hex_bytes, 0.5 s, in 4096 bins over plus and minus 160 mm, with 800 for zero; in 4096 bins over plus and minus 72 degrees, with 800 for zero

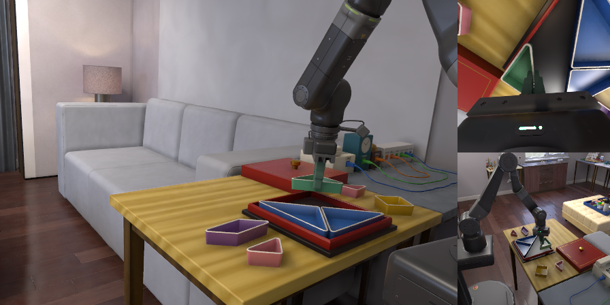R 238 242 855, 1 99 10, -12 10 -99, 2. Base. Camera 1114, 1 20 98, 100 -6 0

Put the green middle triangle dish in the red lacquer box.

7F881995380B7FD80FFEE800800800
